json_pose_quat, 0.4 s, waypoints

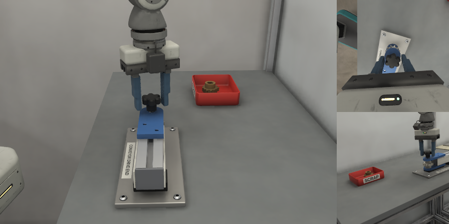R 460 252 103, 1 0 -100, 84 55 1, 48. Camera 627 -390 397, -18 88 -43, 98 20 -1
{"arm": {"position": [0.460, 0.252, 0.103], "rotation": [0.003, 0.475, 0.880, 0.002], "gripper": 0.048}}

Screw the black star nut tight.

{"arm": {"rotation": [0.002, 0.021, 1.000, 0.003]}}
